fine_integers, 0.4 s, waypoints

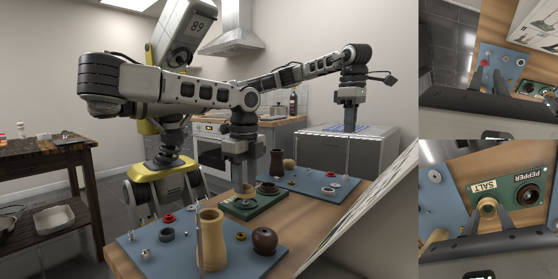R 418 6 67, 0 0 -100, -11 99 0, 40. L 498 366 173, 0 0 -100, 15 -99 0, 24. Base. Camera 792 -356 284, -81 56 -19, 58 81 -5
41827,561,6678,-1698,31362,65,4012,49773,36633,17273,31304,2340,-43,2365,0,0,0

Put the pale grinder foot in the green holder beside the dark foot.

41930,554,5675,-1696,31362,62,3420,49776,36481,14949,31330,2351,-21,2365,6,4,3
